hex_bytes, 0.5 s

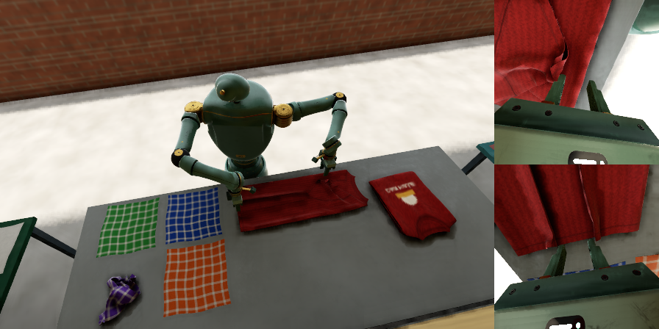R -96 1105 610, 0 100 -5, 19 -5 -98, 42. L 383 1092 809, 1 100 -3, -18 3 98, 42. Base. Camera 1955, -3 78 62, 100 4 0

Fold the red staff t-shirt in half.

7F578D73987F7FB8299EA80984E7257AB7FA81E9EA800800800
